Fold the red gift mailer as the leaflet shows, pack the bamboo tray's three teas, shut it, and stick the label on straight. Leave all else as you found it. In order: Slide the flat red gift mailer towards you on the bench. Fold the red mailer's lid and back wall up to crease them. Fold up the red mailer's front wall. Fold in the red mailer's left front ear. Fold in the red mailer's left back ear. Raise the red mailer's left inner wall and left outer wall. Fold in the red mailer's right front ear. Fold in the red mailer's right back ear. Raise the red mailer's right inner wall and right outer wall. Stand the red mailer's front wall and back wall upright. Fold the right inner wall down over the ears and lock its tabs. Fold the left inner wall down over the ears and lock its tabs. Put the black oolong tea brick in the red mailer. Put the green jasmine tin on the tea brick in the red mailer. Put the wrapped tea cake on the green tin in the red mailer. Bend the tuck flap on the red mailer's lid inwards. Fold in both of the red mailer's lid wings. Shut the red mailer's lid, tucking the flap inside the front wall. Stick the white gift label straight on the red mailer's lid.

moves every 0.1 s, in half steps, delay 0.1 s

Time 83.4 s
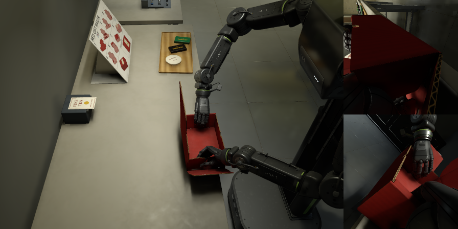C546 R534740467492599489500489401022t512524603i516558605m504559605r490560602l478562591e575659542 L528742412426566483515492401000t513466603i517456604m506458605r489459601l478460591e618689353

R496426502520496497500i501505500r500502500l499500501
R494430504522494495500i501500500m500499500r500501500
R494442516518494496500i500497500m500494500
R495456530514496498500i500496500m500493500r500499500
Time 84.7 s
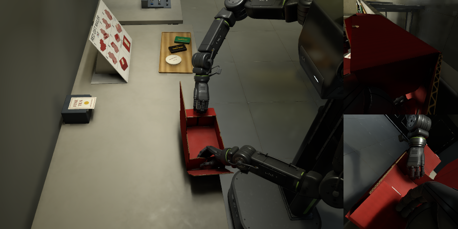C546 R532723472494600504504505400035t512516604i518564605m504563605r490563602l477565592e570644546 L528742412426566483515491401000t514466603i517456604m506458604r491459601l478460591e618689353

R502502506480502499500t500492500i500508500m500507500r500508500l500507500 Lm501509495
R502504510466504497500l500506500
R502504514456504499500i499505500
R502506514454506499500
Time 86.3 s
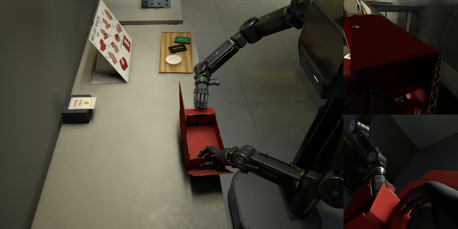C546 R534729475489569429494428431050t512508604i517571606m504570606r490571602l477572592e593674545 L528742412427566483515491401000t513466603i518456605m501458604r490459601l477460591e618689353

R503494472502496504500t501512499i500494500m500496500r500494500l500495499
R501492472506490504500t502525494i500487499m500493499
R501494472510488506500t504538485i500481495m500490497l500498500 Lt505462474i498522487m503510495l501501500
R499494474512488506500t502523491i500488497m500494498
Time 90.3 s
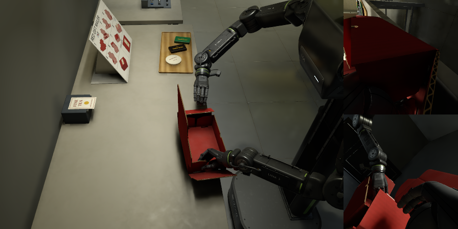C546 R533721478489578439494438422050t513507605i518571605m503570605r490571602l477573592e592665552 L529742408427566481518492402000t514466603i517456605m505457605r490459601l477460592e620689351

R504548504464510505500
hold
hold
hold
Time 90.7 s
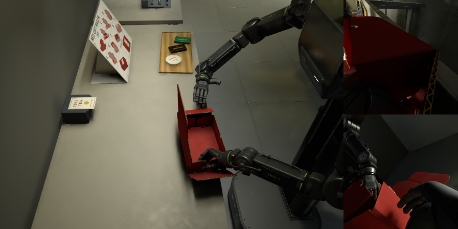C546 R533728480483564425491423437050t513508605i518571605m503570605r490571602l477573592e595674546 L529742408427566481518492402000t514466603i517456605m505457605r490459601l477460592e620689351

hold
hold
R491506480494498500500t500497500i500503500m500504500r500504500l500501500
R481508462490494502500t500496500i500504500
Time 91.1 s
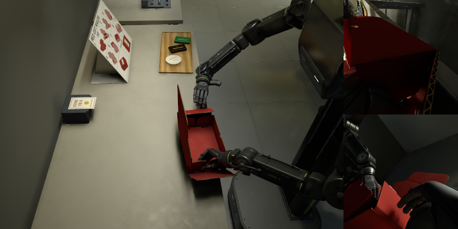C546 R533729480483563424491422438050t513508605i518571605m503571605r490571602l477573592e595675545 L529742408427566481518492402000t514466603i517456605m505457605r490459601l477460592e620689351

R483504448490494502500
R491498446t500501500i500499500m500499500r500499500 Lr501504498l501501499
R501492452504494500500
R503488460512492498500t500503500i500496500m500497500r500497500l500497500
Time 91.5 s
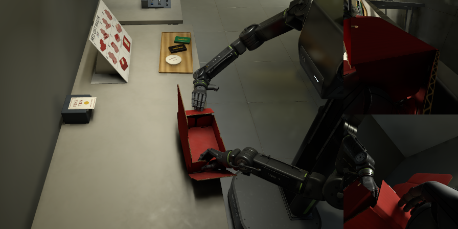C546 R531729474484559421493419441056t513505605i518574605m503574605r490574602l477574592e592678539 L529742408427566481518492402000t514466603i517456605m505457605r490459601l477460592e620689351

R503486464516488500500t500505500m500499500r500496500
R501488468518486502500t500510499i500494500m500497499r500494500l500495500
R501492470520484503500t500508500m500498500r500495500
R499496472520482505500t500507500i500495500m500497500r500495500l500496500
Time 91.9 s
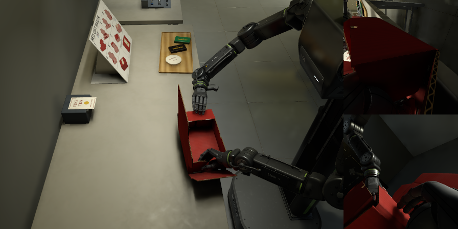C546 R531728468489565425497424435045t513512604i518568605m503570605r490568602l477569592e590676540 L529742408428566481518492402000t514466603i518456605m505457605r490459601l477460591e620689351

R499502474518482506500t500506500i500496500m500496500r500495500l500495500
R497508476516482506500t500506499i500496500m500496500r500495500l500495500
R498514482522484505500t500505499i500496500m500496500r500495500l500496500
R498516488528488503500t500505499i500496500m500496500r500496500l500496500
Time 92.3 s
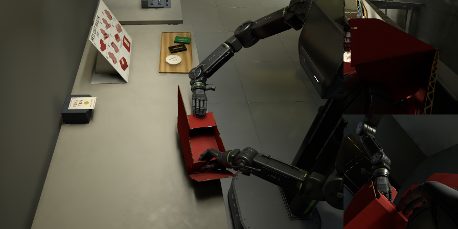C546 R531728464494572431506431428035t513517604i518564605m504566605r490562602l477564592e585674539 L529742408428566481518492402000t514466603i518456605m505458605r490459601l478461591e620689351

R498514492524492501500i500496500r500497500
Rt500505500i500496500m500497500r500497500l500497500
Ri500496500m500497500
Rt500505500i500495499r500497500l499497500
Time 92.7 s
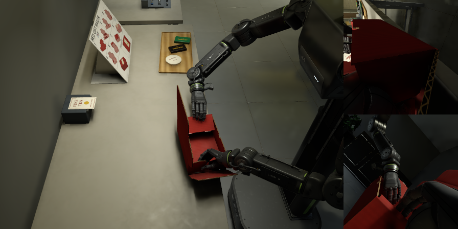C546 R531731464496579439510440421030t513520604i518561605m504563605r490559602l477560592e582671538 L529742408428566481518491402000t514466603i518456605m505458605r490459601l477460591e620689352

Rt500506499i500495499m500497500r500497500
Ri500495499r500497500l500497500
Rt500506499m500498500r500499500
Rr500498499l500498500
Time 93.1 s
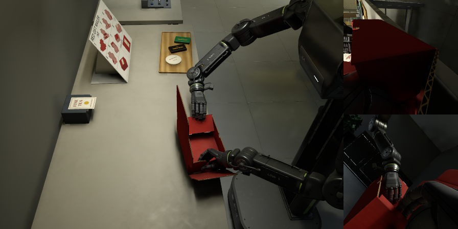C546 R531731464496580440510440420025t513521604i518559605m504559605r490557602l477557592e582671538 L529742408428566481518491402000t514466603i518456605m505458605r490459601l477460591e620689352

Rt500505499
Rt500503500i500498500
R502504496508500502500t500501500i500499500r500499500
R502514494520502501500t500501500i500501500r500500501
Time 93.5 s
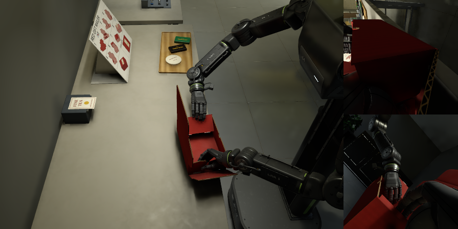C546 R531731464496580440510440420025t513521604i518558605m504559605r489556602l477555592e582671538 L529742408428566481518491402000t514466603i518456605m505458605r490459601l477460591e620689352

R502526490532502501500t500500499m500501500r500501500l500501500 Li498522487m500513493
R502534486540504503500t500498500i500502500m500502500r500502500l500502500
R502538486544504503500t500497500i500502500m500503500r500502500l500503500
R500540486544504503500i500502500 Lt505462473m502510495
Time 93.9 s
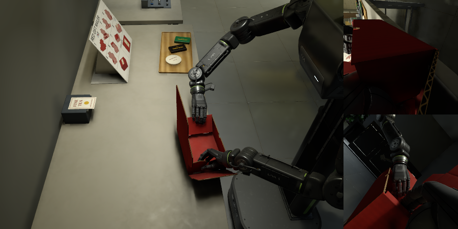C546 R531735463495589454510454411028t512519604i518560605m504560605r489559602l477557592e580669538 L529742408428566481518491402000t514466603i518456605m502458605r490459601l477460591e620689352

R500538490542504503500i500501500l500502500
R500534490538504503500t501500500 Lm503509495l500500501
R500524494530502503500t501504500i499499500m500499500r500498499l500499500
R498514500516500502500t501512498i499495499m500497499r500497499l500499500
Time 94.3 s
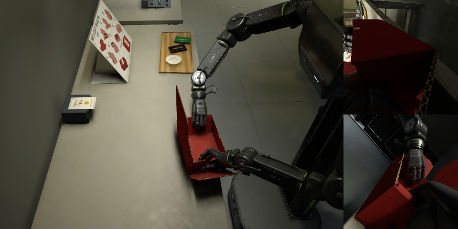C546 R531741462493597475508475403031t513517604i518561605m504562605r489561603l477560592e575664537 L529742408428566481518491402000t513465603i518456605m504457605r490459601l477460592e620689352

R498506506506498500500t502524493i499488497m500494498r500496499 Lm500513492l500500499
R498502506500496500500t504535484i500482494m500491497r501495499l500498500 Lm499514491
R500498504500494500500t504535481i500482493m500491497r501494499l500497500
R500496502t504531483i500485494m500492498l500496500 Lm501511494l500501500
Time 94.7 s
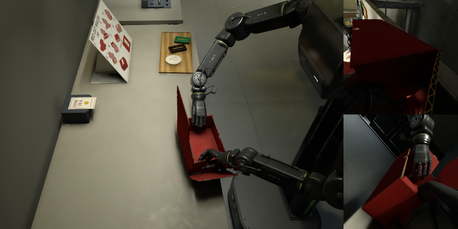C546 R530743463493598480510480402009t514530602i517551603m504554603r490556601l477559592e573663536 L529742408428566481518491402000t514465603i518455605m503458605r490459601l477460591e620689352

R500494504500496500500t504531483i499486495m500493499r500496499
R500494506498496498500t504531482i499487495m500494499l501495499
R500494506t504532481i499485494m500493498r500497500l501495499 Lm500512493
R498494508i500483493m501492497
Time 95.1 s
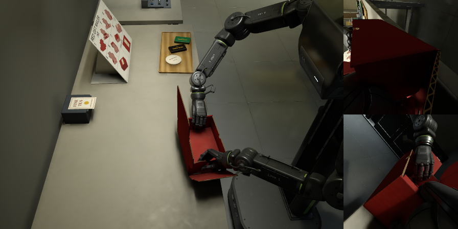C546 R530742464493598481514482403004t514533602i517549603m503550603r490552601l477557591e572662536 L529742408428566481518492402000t514465603i518455605m505457605r490459601l477461592e620689351

Rt503528484i499484494
R496496506500504500500t502524488i501486495m500493498l500498500
Rt502520491i503489496m500494498
Rt503529483i502484492m500492496r500496499
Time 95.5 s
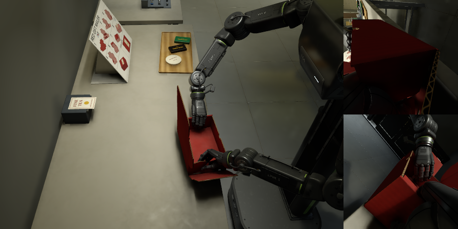C546 R530742464494598482514483403004t513533602i515549604m503550604r490552601l477556591e572662536 L529742408428566481518492402000t514465603i518455605m504457605r490459601l477461592e620689351

R498496504 Li498523486r500503499l502500499
Rt503530483i502482492m501489495l500498500
Rt505533480i503480491m501488495r500495498l500497500
Rt505534479 Lt504463474r501504498
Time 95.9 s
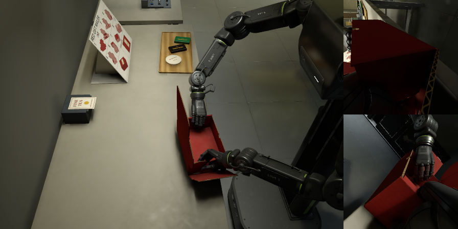C546 R530742464493598482514483402004t513533603i514549604m503550603r490551602l477555591e572661536 L529742408428566481518492402000t514465603i518455605m504457605r490459601l478460591e620689351

hold
R500496504m500488494 Ll499500500
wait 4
R494502496500502500500t502528484i499485493m500489494r501496499
R488506490504502500500t500522490i499489496m500491496r501497499
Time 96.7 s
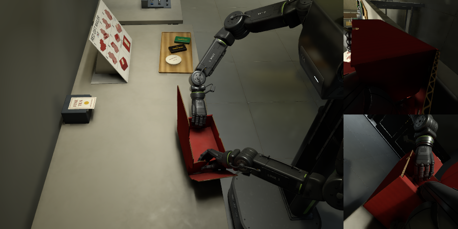C546 R530742464493598482514483402003t514533603i518548604m504549604r489551601l477554591e572661536 L529742408428567481518492402000t514465603i517455605m504457605r490459601l477460591e620689351

R488512488508502502500t500517493i500491497m500492496l500499500
R494518490508502502500t500515494i501493498m501493497r500498499
R500524494508502502500t500514495i501495499m501495498
R500530496t499512496i500497499m501495498r500499500
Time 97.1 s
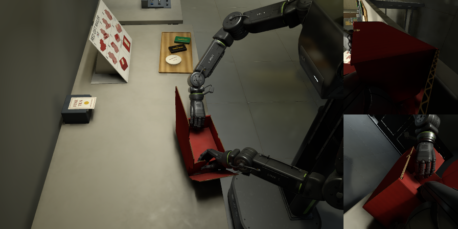C546 R529743463493599485514486402004t513531604i517548604m503549603r490551601l477553591e570661534 L528742408428566481518491402000t514465603i517455605m504458605r490460601l477460591e620689351

R500528496t499511496r500499500
R502522498t500510497i499498499m500496498r500500501 L502512496500500504500
Rt502512496i499497499m500500501
Ri500497499
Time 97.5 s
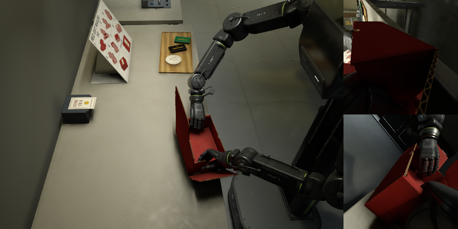C546 R529745463492599488513489401005t512530604i518547604m504548603r490550601l477553591e569661532 L529742408428566481518491402000t514465603i517455605m504457605r490459601l477460591e620689352

Rt502512496r500499500
Ri500498499
hold
Rt502511496
Rr500499500
R502520498t502511497 Lr501503499
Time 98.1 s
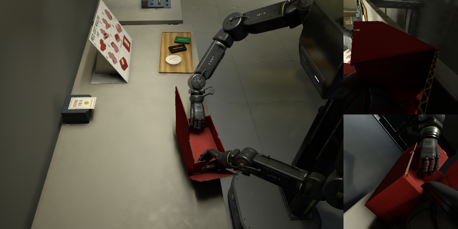C546 R529745463492599489513490401006t512530604i517547604m504549604r490550602l477553591e569661532 L529742408428566480519491402000t514465603i517455605m504457605r490459601l477460591e620689352

R502526498
R502530500r500499499
R502532500
Lm501513492r500502499
hold
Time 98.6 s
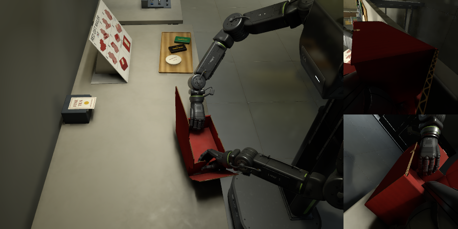C546 R528745462491599489513490401006t512529604i517547604m504548604r490549601l477553591e569662532 L529742408428566480519491402000t514465603i517455605m504457605r491459602l477460591e620689352

Lm501512493
Lm502510494r500503499
hold
hold
R502524500t503522491i500493498m500497499r500499500 Lt501479490i499513494m502505498r500501499
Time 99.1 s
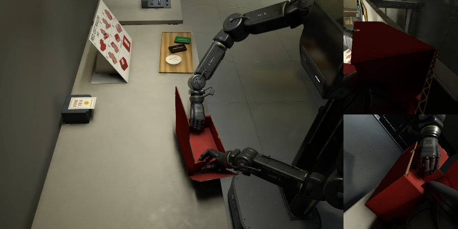C546 R528745462491599489513490401006t512529604i517547604m504548604r490549601l477553591e569662531 L529742408428567480519491402000t513465603i517455605m501458605r490459602l477460591e620689352

R502518500t506534481i499486494m500493497r500497499l500499500 Lt501500500i500501500m501500500r501500500
R502512500t507539475i499482491m500492496r500496499 Lt500501500i501499500m500499500r500499500l500499500
R502508500t507539475m500492496 L500506494502500506500t500501500i501498500m500498500r500498500l500498500
R502506500r501496499l500499500 L499482480510502512500t500501500i500498500m500498500r500497500l500497500
R502506500496500498500r501495498 L501454468520504515500i500497500m500497500r500497500l500496500
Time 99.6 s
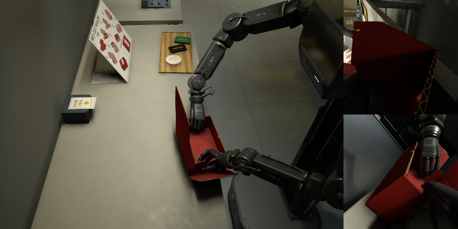C546 R528745463492599489513490401003t512530604i518546603m503547604r489549602l477552591e569661532 L529742408428567481519492402001t513468604i518453605m502456605r490458602l477459591e620689351

L499424466524508511500t500508500i500492500m499491500r499488501l499488501
L499404472522510501500t499516500i500487500m500489500r499485501l499484501
R504502498 L495396480520512493500t499520500i500484500m501484500r499484500l499481501
R504498500 L495398480518512490500t499512500i500489500m501488500r500490500l500487500
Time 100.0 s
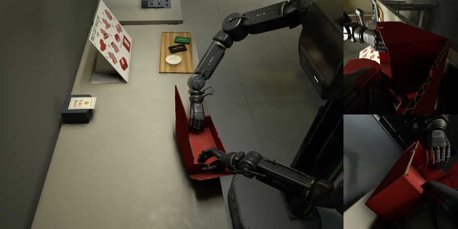C546 R528745463492599488513489401003t512531603i518546604m503548604r490549602l477552591e569661532 L528731403425565491515504401022t513479604i517443605m502446605r489445603l476445592e620682342

R502498502498502498500 L501416466526502493500t500505500m501491500r500492500l501491499
R498498508498506500500 L507436448536492499500m501496500
R496498512500510500500 L510450434544488503500
R494498514500512500500 L512456426548488507500l500499500
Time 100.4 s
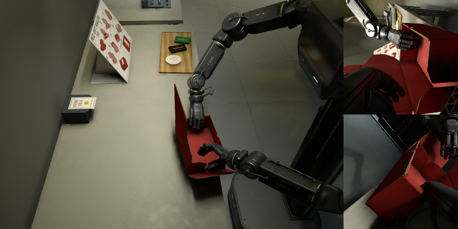C546 R528745463492599488512489401003t512531603i518546604m503548604r490549602l477552591e569661533 L528719399427568501514515402040t513487604i517434605m503435605r489435603l477433592e617669331

R492498516500514500500i498481490m501491495l500499500 L510456416550492505500
R488500516498514500500 L510456408552496503500
R488500516498514500500 L509456404552504497500
R490500516498514500500 L512462410552512493500
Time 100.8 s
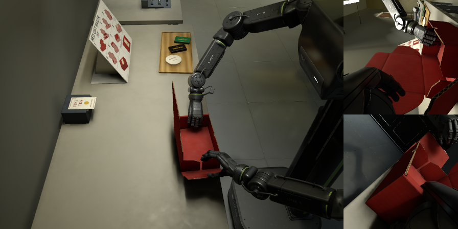C546 R527745465491599489505489401003t512531603i518546604m504548604r490549602l477551591e570661534 L529712388425564515518541411040t513487604i517434605m503435605r489434603l477432591e616653322

R492498514500512500500 L510490436550516485500
R494500512500510500500 L505522462547518479500
R494506510500508500500t507536477i498480489l501499500 L495548480543518473500
R498510506 L490560490541516471500
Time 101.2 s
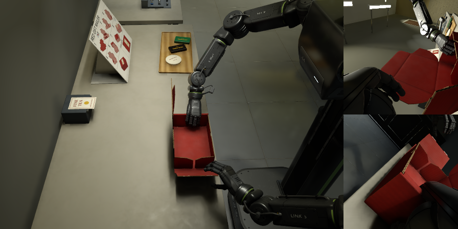C546 R525745467491599489498489401003t512532603i519547604m505548604r490549602l477551591e571660536 L531710376432561539516565426040t513487604i517434605m503434605r489434603l477432592e614646320

R500510504 L490564494539516467500
L490564494537516465500
L488564494533516461500
L488560496529514461500
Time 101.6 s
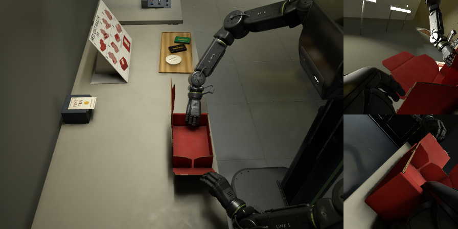C546 R525745468491599489496489401003t512532603i517547604m505548604r490549602l477551591e571660536 L529720375447561559522577440040t513487604i517434605m503434605r489434603l477432592e605655326

L490542498519510471500
hold
hold
hold
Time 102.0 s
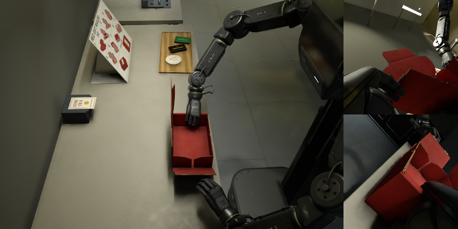C546 R525745468491599489497489401003t512532603i517547604m505548604r490549602l477551591e571660536 L528726375460561568530579447040t513487604i517434605m503434605r489434603l477432592e598662333

L500500502500500498500
L500500502
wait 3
Rt508536477i500479488l499499500
L500498504
hold
L502498506
Rl501498500 L502498504
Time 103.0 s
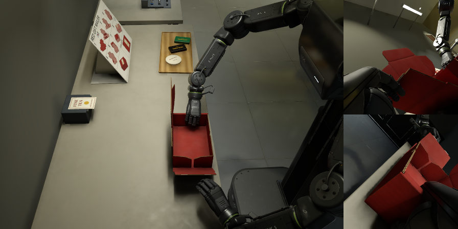C546 R525745468491599489497489401003t512532603i517547604m505548604r490549602l476551591e571660536 L528726375461562568531579447040t513487604i517434605m503434605r489434603l477432592e597662334

hold
hold
R502508502504500500500 L493518520500504500500t500497500i500503500m500503500r500503500l500504500
R500508502510500500500 L485530540500508500500t500495500i500505500m500505500r500505500l500506500
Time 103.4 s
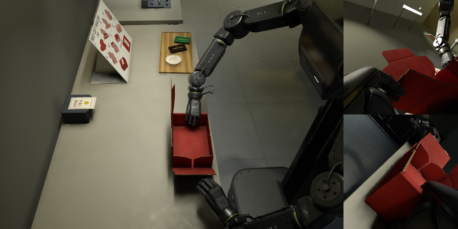C546 R525745468491599489497489401003t512532603i517547604m505548604r490549602l477550592e571660536 L529726375461562568531579447040t513487604i517434605m503434605r489434603l477432592e597662333

R500508502510500500500 L484512562i500505500m500505500
L488478578t500499500i500501500m500501500
L494450586500504500500t501490498i500505499m500502499
L498442590500506502500t500499500i500501500m500501500e495468480
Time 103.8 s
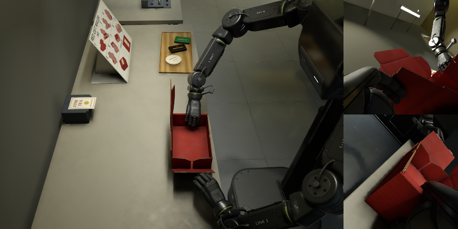C546 R524745468491599494497494400003t512532603i517547604m504548604r490549602l477550592e569658535 L526728384463561570529579446031t513483604i517439605m503439605r489439603l477438592e594664337

L497466596502514504500t500495500i500504500m500502500
L497494600506522506500t501486497i500508498m500505499
L495516594506530506500t500502500i500499500m500500501
L494522580502534508500t499506501i500495501m500499501
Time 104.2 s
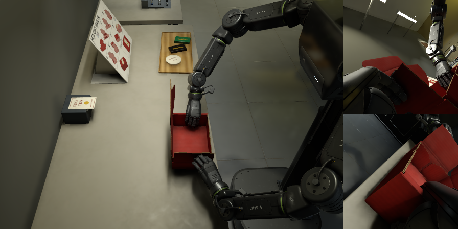C546 R524745468491599494497494400003t512532603i517547604m504548604r490549602l477550592e569658535 L526723399467560573523580445015t513472603i517447604m503443604r489439603l477438592e592662337

L494522562492536506500t499509502i500492502
L493522546482534504500i500495501m500499500
L495522532474530503500i501495501
L495522524466526501500
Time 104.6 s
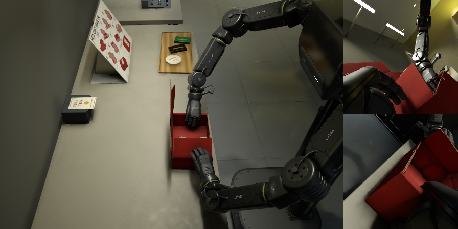C546 R524745468491599494497494400003t512532603i517547604m504548604r490549601l477550592e569658535 L525726408480561576510579439027t512481604i517442605m503441606r489439603l477438592e584666347

L496520514464522501500
L496522510462518501500
Ri500478488r500496499l500498499 L498524510458512499500i500500499
L498528514454504497500t500503500i500500499m500498500r500498500l500498500
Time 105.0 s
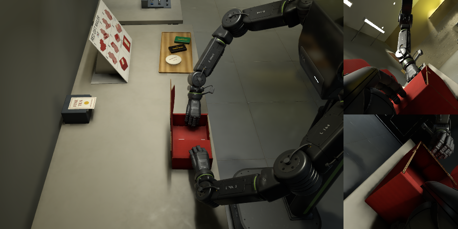C546 R524745468491599494497494400003t512532603i517547604m504548604r490549601l477550592e569658535 L524730410488574566501566425030t512481605i518437606m503440605r489439603l477438592e579662350

L500534516450498495500
L500538518450496495500t500502500m500499500l500498500
L500540516450496497500
L498542512452496497500i499502500m501501500
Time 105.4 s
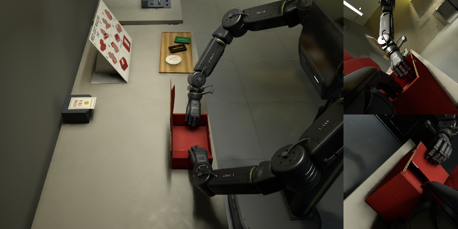C546 R524745468491599494497494400003t512532603i517547604m504548604r490549602l477550591e569658535 L524735412490589544503545411035t512484605i518436605m503436605r489437603l477436592e575656349

L498538508458496497500i499503500
L498532506464496499500t501493499m500502500r500502499l500503500
L500522500476498499500t502477494i500510498m500506498r501504499l500504500
L500512496488502500500t504465486i500517495m500510497r501505499
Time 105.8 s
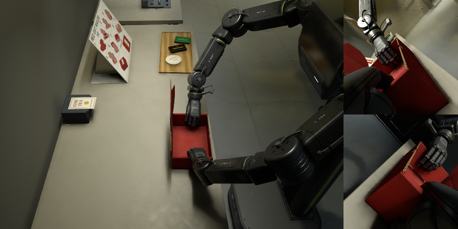C546 R524745468491599494497494400003t512532603i517547604m504548604r490549602l477550591e569658535 L524741413490597523505524403032t512482604i517438605m504437605r489437602l477438592e571652352

L500504496t505461480i500520493m500512496r501506499
L500500498500504500500t505465482i500518494r500506499
L502498498502504500500t505465482i499520494m500512497l500503500
L502498496502504500500i499520493r500506499
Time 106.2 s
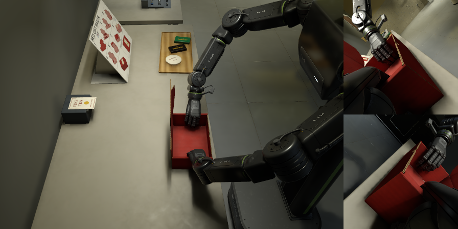C546 R524745468491599494497494400003t512532603i517547604m504548604r490549602l477550591e569658535 L524742411490597520503521402020t513474603i518442604m503441604r490441602l477440592e570651353

L502498494
Rt508535478r500495498l501498500 L502498494500502500500t505464480i500522492m501513496r500506499l501503500
L502498494
Lt504466480i501520492m501512496r500505499l500503500
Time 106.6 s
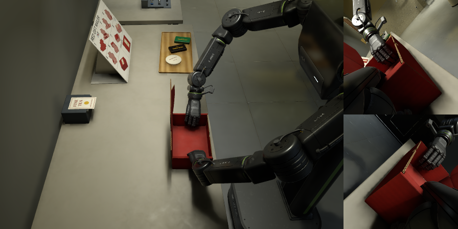C546 R524745468491599494497494400003t512532603i517547604m504548604r489549602l477550591e569658535 L524742410491597521502521402010t513469602i516447603m504446604r490445601l477443592e570651353

L500498498498500498500t504467480i501519493m500510497r500505499l500503500
L498496500496500498500t504467480i500516493r500503500l500504500
Lt504466479i497515494m500508497l500504499
L498496498i497516493m500509496r501503500l500504499
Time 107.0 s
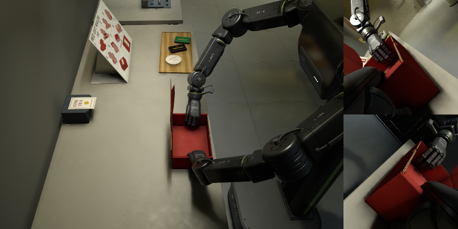C546 R524745468490599494497494400003t512532603i517547604m504548604r489549602l477550592e569658535 L524742410491598519501519402004t513467602i520452603m504450603r489448601l477445592e569650353

hold
L500498498502498500500t504467480r500504499
Lt504468481l500502500
hold
Lt505467479i500517492m501510495r501505498
hold
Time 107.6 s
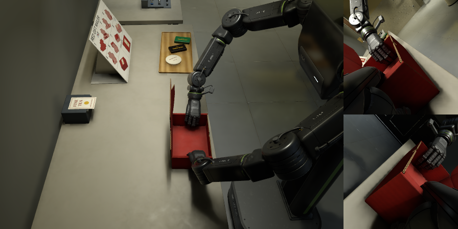C546 R524745468491599494497494400003t512532603i517547604m504548604r489549602l477549592e569658535 L524742410491598518501518402004t512467603i517451604m503450603r489449602l476446591e569649354

L500498496
hold
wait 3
Rt507529485i499482491m499492497r501496499 L500502500498498500500t503473485i503514494m501509496r500504499
Rt506522490i500486493m499495498r501497499 L498508502494498500500t502480491i503510497m501507497r500503499
